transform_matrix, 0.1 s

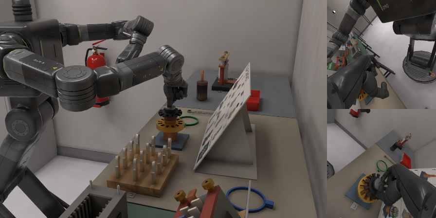R 529 -90 1040, 0 0 -100, 17 99 0, 2, tips 17 34 106, 18 58 108, 6 43 72, -10 40 64, -21 39 58. L 341 79 1103, 0 0 -100, 51 86 0, 29, tips 16 -16 107, 16 -78 108, 6 -43 74, -10 -40 66, -21 -39 59. Base. Camera 554 -1136 1430, -5 93 -36, 100 5 -1
right matrix: -0.985 0.171 0.002 0.529 0.171 0.985 -0.004 -0.090 -0.002 -0.003 -1.000 1.040; gripper: 0.002; thumb: 0.017 0.034 0.106; index: 0.018 0.058 0.108; middle: 0.006 0.043 0.072; ring: -0.010 0.040 0.064; little: -0.021 0.039 0.058
left matrix: -0.859 0.513 0.002 0.341 0.513 0.859 0.002 0.079 -0.001 0.002 -1.000 1.103; gripper: 0.029; thumb: 0.016 -0.016 0.107; index: 0.016 -0.078 0.108; middle: 0.006 -0.043 0.074; ring: -0.010 -0.040 0.066; little: -0.021 -0.039 0.059
base: 0.000 0.000 0.000

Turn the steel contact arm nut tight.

right matrix: -0.843 0.539 0.002 0.528 0.539 0.843 -0.002 -0.091 -0.003 0.000 -1.000 1.040; gripper: 0.001; thumb: 0.018 0.042 0.102; index: 0.019 0.052 0.105; middle: 0.006 0.043 0.069; ring: -0.010 0.040 0.061; little: -0.020 0.039 0.055
left matrix: -0.859 0.513 0.000 0.342 0.513 0.859 0.002 0.079 0.001 0.002 -1.000 1.103; gripper: 0.030; middle: 0.006 -0.043 0.073; little: -0.021 -0.039 0.060
